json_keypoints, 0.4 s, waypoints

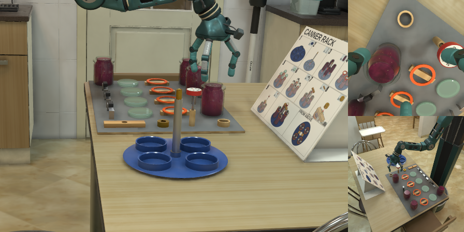R 506 -170 148, -1 0 -100, -99 14 1, 103, tips 0 -60 153, 52 30 152, -52 30 152. Base. Camera -175 -1592 509, 36 88 -30, 93 -36 5
{"arm": {"points": [507.1, -169.6, 267.9, 567.5, -178.4, 147.6, 445.5, -160.9, 148.3], "thumb": [0.0, -60.3, 152.5], "index": [51.7, 29.8, 152.4], "middle": [-51.8, 29.9, 152.4]}, "base": [0.0, 0.0, 0.000]}

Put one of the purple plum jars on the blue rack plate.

{"arm": {"points": [538.3, -130.8, 256.3, 600.4, -132.3, 136.5, 476.9, -128.1, 136.1], "thumb": [0.0, -61.0, 152.4], "index": [51.9, 30.2, 152.4], "middle": [-51.6, 30.0, 152.3]}}
